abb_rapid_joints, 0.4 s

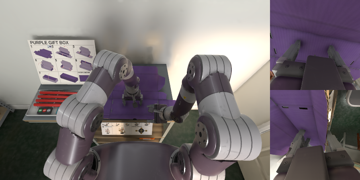R joints 1 13 57 116 132 42 -51, 344 -87 52, 37 48 -79, -91 2 -41, 72. L joints -25 45 22 90 -1 24 25, 434 16 15, 0 0 -100, 0 -100 0, 92. Torso joints 703. Base. Head 0 55. Camera 11 0 768, 57 0 -82, 0 -100 0
T_ROB_R: MoveAbsJ [1.4,13.1,56.8,116.4,132.2,41.5,-50.7], vmax, fine, tool0;
T_ROB_R: g_MoveTo 72.3;
T_ROB_L: MoveAbsJ [-24.9,44.6,21.5,89.9,-0.6,23.9,25.3], vmax, fine, tool0;
T_ROB_L: g_MoveTo 92.0;
Set_torso [702.7];
Set_base [0.0,0.0,0.0];
Set_head [0.0,55.0];

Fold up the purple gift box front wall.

T_ROB_R: MoveAbsJ [1.7,16.5,50.2,113.0,125.8,38.0,-42.2], vmax, fine, tool0;
T_ROB_R: g_MoveTo 36.4;
T_ROB_L: MoveAbsJ [-25.4,45.8,21.8,89.2,-2.6,23.6,27.5], vmax, fine, tool0;
T_ROB_L: g_MoveTo 93.1;
Set_base [0.1,0.0,0.0];
Set_head [0.1,55.1];
